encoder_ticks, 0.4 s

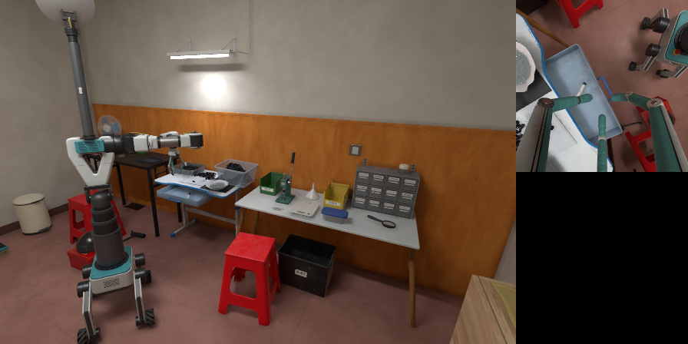R joints 93 101 -92 133 87 -86 -41, 368 -484 259, -1 1 -100, 29 96 1, 43, tips 0 -28 200, 24 14 199, -24 14 199. Torso joints 259. Base. Camera -1691 -282 933, 87 -38 -32, -40 -92 1
3109,3192,1000,3557,3037,1074,1582,43,0,-28,200,24,14,199,-24,14,199,259,0,0,2048

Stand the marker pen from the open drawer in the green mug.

3019,3136,922,3412,2961,1226,1516,43,0,-28,200,24,14,199,-24,14,199,259,0,0,2048
